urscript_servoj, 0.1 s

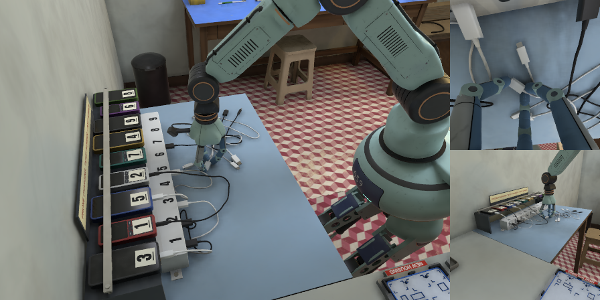R joints 12 30 95 2 45 115, 486 -115 17, -2 -1 -100, -61 -79 2, 20, tips 0 -36 147, 8 4 147, -8 4 147. Torso joints 203. Base. Camera 615 573 672, -18 -73 -66, -97 25 0
servoj([0.2135, 0.5273, 1.6615, 0.0272, 0.7928, 2.0018])
rq_move(220)
set_thumb([0.000, -0.036, 0.147])
set_index([0.008, 0.004, 0.147])
set_middle([-0.008, 0.004, 0.147])
set_torso([0.203])
set_base([0.000, 0.000, 0.0000])

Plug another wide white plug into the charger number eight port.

servoj([0.2430, 0.5079, 1.6925, 0.1177, 0.7576, 1.9073])
rq_move(245)
set_thumb([0.000, -0.025, 0.144])
set_index([-0.004, -0.003, 0.140])
set_middle([0.004, -0.002, 0.140])
set_base([0.000, 0.000, -0.0001])
